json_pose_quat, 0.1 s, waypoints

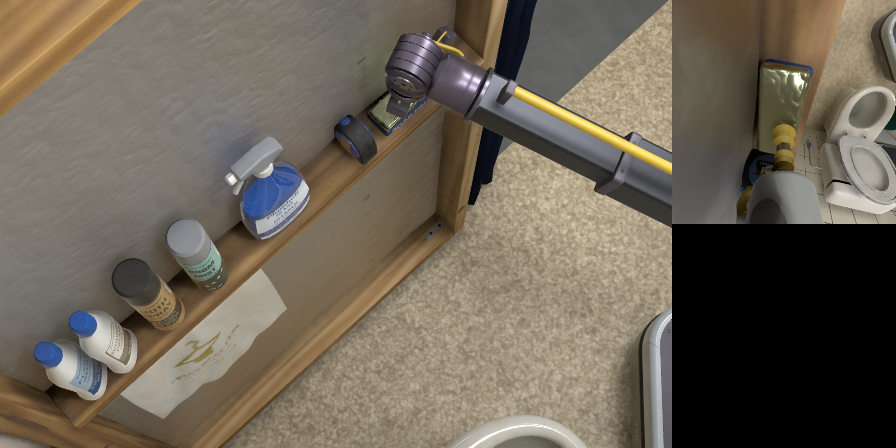R 390 803 1134, 9 9 -99, -36 -92 -11, 0. Camera -277 787 2784, 27 7 -96, 4 -100 -6
{"arm": {"position": [0.390, 0.803, 1.134], "rotation": [0.051, -0.980, 0.187, -0.034], "gripper": 0.000}}

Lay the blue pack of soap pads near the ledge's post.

{"arm": {"position": [0.393, 0.804, 1.126], "rotation": [0.052, -0.980, 0.192, -0.032]}}
